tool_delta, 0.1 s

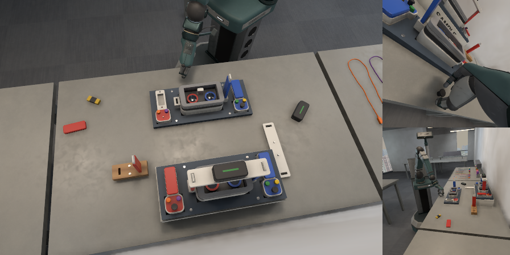R -4 804 596, -15 99 1, -21 -3 -98, 19, tips 15 23 125, 15 71 125, 6 43 74. Base. Camera 826, 3 92 39, 100 -3 0

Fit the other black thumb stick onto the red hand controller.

R500500500500500500495t501506500i500495500m500501500 B500500500
